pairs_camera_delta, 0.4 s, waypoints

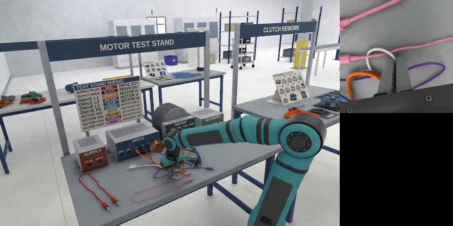R 6 323 1217, -5 87 49, -86 21 -46, 3. Base. Camera 735, -5 -94 -33

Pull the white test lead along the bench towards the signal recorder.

position x=+54 y=-130 z=-65 rotation rx=+1.6 ry=-0.4 rz=+0.7 grip=+1
